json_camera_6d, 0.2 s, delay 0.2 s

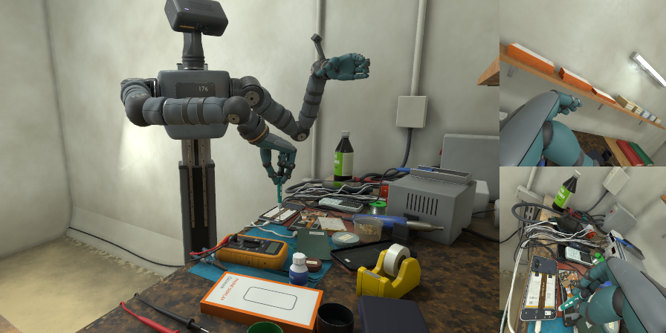R 75 31 839, 12 95 29, 85 -25 47, 1, tips 14 38 124, 25 55 126, 6 53 125, -10 43 56, -22 42 51. L 249 -271 885, -39 43 -81, -86 13 49, 96, tips 15 12 123, 21 -106 124, 4 -106 125, -13 -107 122, -28 -104 102. Camera 342, -1 -98 -22
{"right": {"position": [0.075, 0.031, 0.839], "rotation": [-0.517, -0.190, 0.835, 0.848, -0.248, 0.468], "gripper": 0.001, "thumb": [0.014, 0.038, 0.124], "index": [0.025, 0.055, 0.126], "middle": [0.006, 0.053, 0.125], "ring": [-0.010, 0.043, 0.056], "little": [-0.022, 0.042, 0.051]}, "left": {"position": [0.249, -0.271, 0.885], "rotation": [-0.320, -0.890, -0.324, -0.864, 0.134, 0.485], "gripper": 0.096, "thumb": [0.015, 0.012, 0.123], "index": [0.021, -0.106, 0.124], "middle": [0.004, -0.106, 0.125], "ring": [-0.013, -0.107, 0.122], "little": [-0.028, -0.104, 0.102]}}

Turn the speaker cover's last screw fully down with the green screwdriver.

{"right": {"position": [0.075, 0.037, 0.841], "rotation": [-0.516, -0.192, 0.835, 0.849, -0.247, 0.467], "gripper": 0.000, "thumb": [0.016, 0.047, 0.121], "index": [0.023, 0.049, 0.124], "middle": [0.006, 0.050, 0.123], "ring": [-0.010, 0.043, 0.056], "little": [-0.022, 0.042, 0.050]}, "left": {"position": [0.249, -0.271, 0.885], "rotation": [-0.320, -0.891, -0.323, -0.864, 0.135, 0.485], "gripper": 0.096, "thumb": [0.015, 0.012, 0.123], "index": [0.021, -0.106, 0.124], "middle": [0.004, -0.106, 0.125], "ring": [-0.013, -0.107, 0.122], "little": [-0.028, -0.104, 0.102]}}
